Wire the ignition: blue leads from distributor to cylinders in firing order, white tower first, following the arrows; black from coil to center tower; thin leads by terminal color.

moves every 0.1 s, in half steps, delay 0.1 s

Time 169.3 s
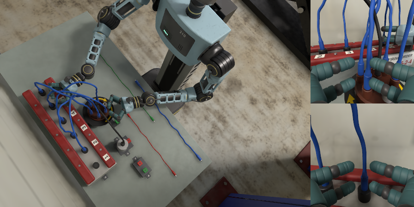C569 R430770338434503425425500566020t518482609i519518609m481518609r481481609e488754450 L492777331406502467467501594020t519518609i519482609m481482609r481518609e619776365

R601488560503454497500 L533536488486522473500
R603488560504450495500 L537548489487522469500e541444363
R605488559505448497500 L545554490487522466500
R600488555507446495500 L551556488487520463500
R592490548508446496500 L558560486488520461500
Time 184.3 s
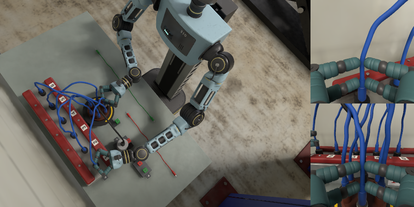C569 R485774341429504430430500571004t518491609i519510609m481511609r481490608e505768453 L480768265403501475475500597003t519509609i519490609m481489609r481511609e593755325

R494536495t500507495i500488491m500489492r500511492 L494542495i500511492m500511492r500489492
R494536495t500508494i500487490m500488491r500512491 L494544495t500491493i500513490m500512490r500488490
Rt500509493i500486489m500487489r500513490 L495540493i500514489m500513489r500487489
R493524496 L497530495
R494514498 L498518496r500487490e511502496
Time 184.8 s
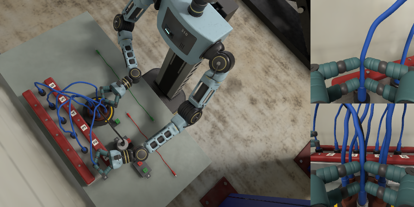C569 R485776341429503430430500571003t518491608i519510609m481510609r481490608e506768452 L480770265403500474474500597003t519509609i519490609m481490609r481510608e590755327

R496506499m500487490 L500506497
R496498499 L501498498
R497496500 L503494500
L502494501
L502496501
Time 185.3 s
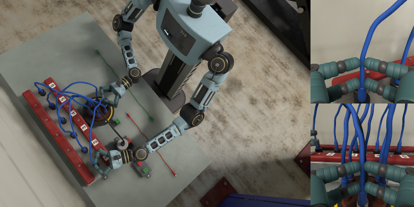C569 R485776340429505430429500571003t518491608i519510609m481510608r481490608e506768453 L480770265403502474474500597003t519509609i519490609m481490608r481510608e593755325

R497504500 L502502501
R497508500 L500506500
Lt500492494i500512490m500512491r500488491
Li500513490
Lt500491493i500514489m500513490r500487490
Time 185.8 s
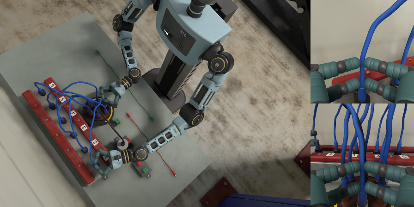C569 R485776340429504430430500571003t518491608i519510609m481510608r481490608e506768453 L480770265403501474474500597003t519509609i519490609m481490608r481510608e593755325

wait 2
Rt500508494i500488490m500488491r500511491 Lt500492494i500512490m500512491r500488491
Rt500502497i500495495m500495496r500505496 Lt500498497i500505495m500505495r500495495
Rt500494500i500504499m500504500r500496500 Lt500506499i500496499m500496499r500504499
Rt500491501i500508500m500508501r500492501 Lt500509500i500492500m500492500r500508500
Rt500491501i500509500m500508501r500491501 Lt500509501i500491501m500492501r500508501
Rt500495501i500506501m500507501r500492501 Lt500505501i500494501m500493501r500507501
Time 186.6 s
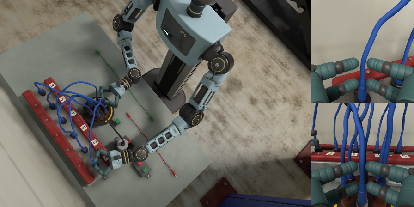C569 R485777340429505430430500571013t518485609i519514608m481515609r481486608e506768453 L480771265403501474474500597013t519515608i519486608m481485608r481515608e592755325

Rm500503500r500496500 Lm500497501r500505501
Rm500501500r500500501 Lm500499500r500501500
R506498508t500501500m500499500r500501500 L506496505m500501500r500499500
R510500513 L509498505
R517504527500494500500r500501500 L518500507500502500500
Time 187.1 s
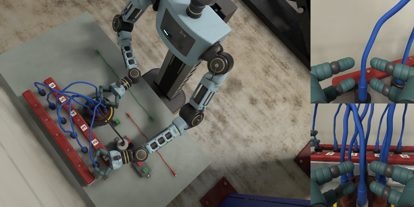C569 R485777340429504430430500571020t518482609i519518609m481519609r481481609e506768453 L480770265403501474474500597021t519519609i519482609m481481609r481519609e593756325

R525512552501484498500e478494560 L529498509501506498500
R522522568503472497500e461482587 L541496510501510496500
R511530571504460495500e447464601 L545498509502516491500
R497528563505454494500e438450599 L543498507502520486500
R490522549506450492500 L536500504503522481500
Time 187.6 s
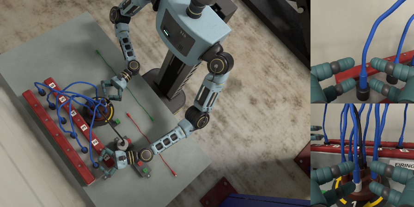C569 R489780350441506420420500559020t518482609i519518609m481518609r481482609e501766465 L486771266402504479479499598021t519519609i519482609m481482609r481518609e600756323

R489512538508448494500 L531502500504522480500
R491504529509446492500 L527502499502522478500
R494498526511446493500 L524502499502522478500
R495492522512448495500 L521502499502522476500
R496490520514448496500 L518500500502522476500
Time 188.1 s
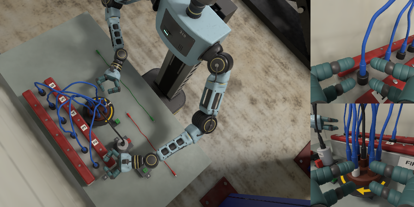C569 R488782356472514405404502528020t518482609i519518609m481518609r481482609e490754480 L492771266402517494494500600021t519519609i519482609m481482609r481518609e606749316

R497488519515448497500 L516500500501522474500
R497488519517448498500 L514500499499520476500
R499486517518448500500 L516500500499520476500
R499486517518448500500 L517500501498520475500
R499484517520450501500 L519498503496520476500
